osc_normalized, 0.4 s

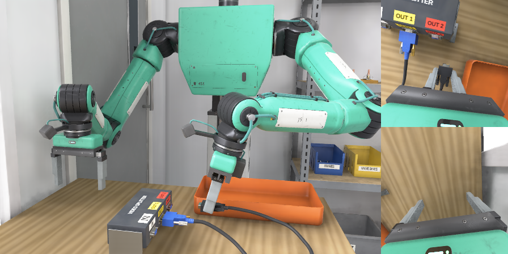R 581 -289 66, 0 0 -100, 0 -100 0, 110. L 615 49 63, 2 -26 -97, -100 -7 0, 33. Camera 1280 162 343, -96 -23 -17, -24 97 1

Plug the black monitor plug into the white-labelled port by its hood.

[0.000, 0.000, 0.000, 0.000, 0.000, 0.000, -1.00, 0.422, -0.041, 0.221, 0.000, 0.000, -0.012, 1.00]
